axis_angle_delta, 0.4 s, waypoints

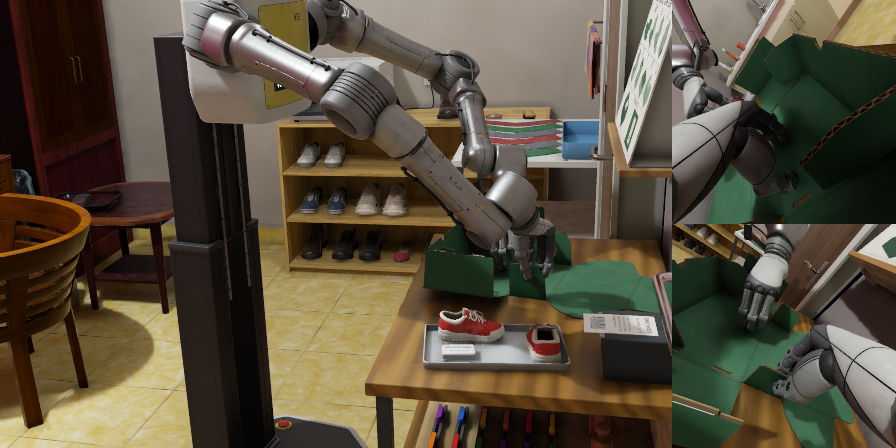R 674 -64 59, 3 11 -99, 20 97 11, 1, tips 17 40 135, 25 56 135, 7 59 136, -11 59 132. L 595 94 19, 27 -6 -96, 3 100 -5, 47, tips 14 -19 133, 25 -84 135, 6 -82 135, -11 -84 131. Base. Camera 1005 -1644 673, -41 86 -30, 91 42 -5

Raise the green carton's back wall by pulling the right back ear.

right position: 0.1 0.1 -0.2; rotation: -0.07 1.00 -0.04 0.2; gripper: 0.0; thumb: 0.2 1.9 -0.8; index: -0.2 -0.9 -0.4; middle: -0.1 -0.4 -0.3; ring: 0.0 -0.2 -0.2
left position: -0.2 0.2 -2.0; rotation: -0.76 0.61 -0.23 1.3; gripper: 3.3; thumb: 0.0 -0.3 0.1; index: 0.0 0.3 0.0; middle: 0.0 0.1 0.0; ring: 0.0 0.0 0.0
base: 0.0 0.0 0.0
